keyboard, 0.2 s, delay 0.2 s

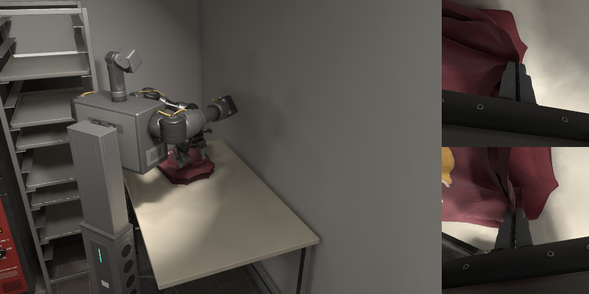R -223 956 1789, -17 90 40, 57 42 -71, 4. L -96 947 1873, 22 97 0, 39 -9 -92, 3. Base. Camera 1079, 0 43 90, 100 -1 0

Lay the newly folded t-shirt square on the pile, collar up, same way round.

R> d3 f4 s5 i4 j1 x1 L> d5 f7 s5 i3 q1 j1
